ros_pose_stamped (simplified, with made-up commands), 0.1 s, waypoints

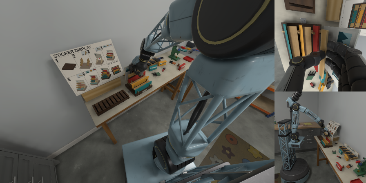R 641 20 1025, 41 16 -90, 83 34 44, 0, tips 0 3 168, 30 26 179, 0 26 180, -30 26 179. Base. Camera 16 182 1507, 65 -18 -74, -27 -96 0
pose: {position: {x: 0.6412, y: 0.0199, z: 1.0251}, orientation: {x: 0.545, y: 0.807, z: 0.186, w: 0.129}}
gripper: {position: 0.0000}
thumb: {thumb_x: 0.0000, thumb_y: 0.0029, thumb_z: 0.1682}
index: {index_x: 0.0303, index_y: 0.0255, index_z: 0.1794}
middle: {middle_x: 0.0000, middle_y: 0.0258, middle_z: 0.1796}
ring: {ring_x: -0.0303, ring_y: 0.0258, ring_z: 0.1793}
base: {forward: 0.0000, left: 0.0000, turn_left: 0.000}

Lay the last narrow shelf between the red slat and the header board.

pose: {position: {x: 0.6415, y: 0.0210, z: 1.0180}, orientation: {x: 0.547, y: 0.807, z: 0.186, w: 0.126}}
thumb: {thumb_x: 0.0000, thumb_y: 0.0066, thumb_z: 0.1663}
index: {index_x: 0.0303, index_y: 0.0225, index_z: 0.1785}
middle: {middle_x: 0.0000, middle_y: 0.0233, middle_z: 0.1792}
ring: {ring_x: -0.0303, ring_y: 0.0228, ring_z: 0.1785}
base: {forward: -0.0001, left: 0.0000, turn_left: 0.000}
